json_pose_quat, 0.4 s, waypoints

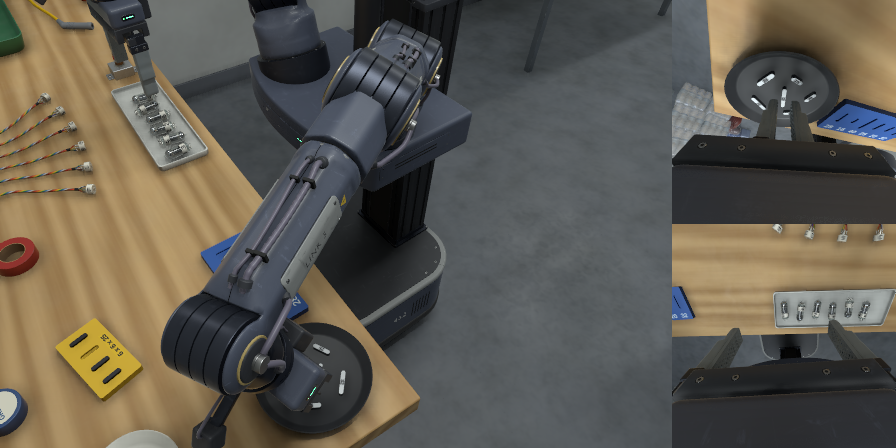R 445 4 991, 0 0 -100, 0 -100 0, 110. L 482 515 839, -42 -11 -90, 25 -97 0, 15. Camera 632 780 1431, -41 -54 -74, -80 60 0
{"right": {"position": [0.445, 0.004, 0.991], "rotation": [0.001, 1.000, 0.000, -0.001], "gripper": 0.110}, "left": {"position": [0.482, 0.515, 0.839], "rotation": [0.031, 0.966, 0.124, -0.224], "gripper": 0.015}}

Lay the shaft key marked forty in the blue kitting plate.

{"right": {"rotation": [0.000, 1.000, 0.000, -0.001]}, "left": {"position": [0.483, 0.515, 0.824]}}
